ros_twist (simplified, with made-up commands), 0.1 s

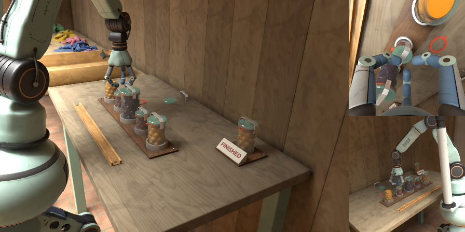R 332 237 110, 1 0 -100, 100 2 1, 25, tips 0 -20 133, 18 10 133, -18 10 133. Base. Camera -39 -840 491, 45 79 -42, 87 -49 2

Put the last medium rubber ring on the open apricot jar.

twist: {linear: {x: 0.166, y: 0.073, z: -0.035}, angular: {x: 0.01, y: -0.01, z: -0.13}}
gripper: {position: 0.022}
thumb: {thumb_x: 0.000, thumb_y: 0.000, thumb_z: 0.000}
index: {index_x: -0.014, index_y: -0.007, index_z: 0.001}
middle: {middle_x: 0.011, middle_y: -0.007, middle_z: 0.000}
cmd_vel: {linear: {x: 0.000, y: 0.000}, angular: {z: 0.00}}
